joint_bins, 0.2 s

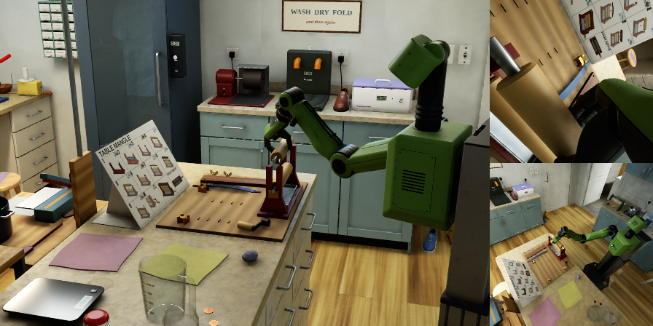R joints 58 15 74 -104 -42, 656 -345 218, -12 -51 -85, 91 30 -30, 36, tips 16 20 124, 25 70 125, 7 72 126, -10 43 55. Torso joints 715. Base. Camera -344 1417 889, 52 -79 -34, -84 -55 -1

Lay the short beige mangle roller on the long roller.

121 128 133 133 128 57 128 128 128 128 128 128 128 128 128 128 128 128 128 128 128 128
